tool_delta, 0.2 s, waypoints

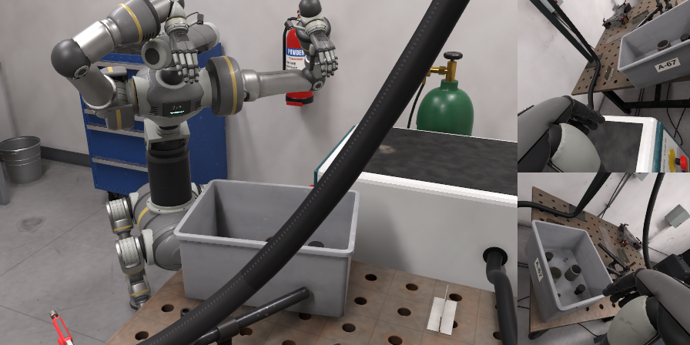R -191 345 1407, 2 100 -1, 36 -1 -93, 81, tips 13 -7 104, 18 85 105, 3 86 105, -10 86 102, -24 85 87. L 179 395 1640, -1 100 -1, -37 0 93, 80, tips 13 7 104, 18 -85 105, 3 -86 105, -10 -86 102, -23 -85 87. Camera 784, -1 41 91, 100 2 0

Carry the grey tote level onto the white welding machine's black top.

R496543506493507496481t500511500i500490500m500489500r500490500l500494503 L506466515502506493481t500489500i500510500m500511500r500510500l500505503
